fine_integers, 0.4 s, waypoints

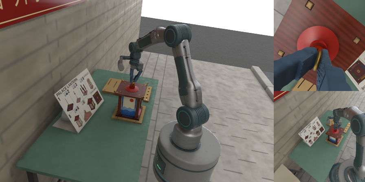R 221 -515 282, 0 0 -100, 99 -11 0, 6. Base. Camera 580 738 985, -26 -82 -51, -96 24 11
22056,-51509,28197,-23353,-21009,-36,589,0,0,0

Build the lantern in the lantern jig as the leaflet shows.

21948,-51841,28333,-30543,-7387,-1,0,11,40,0
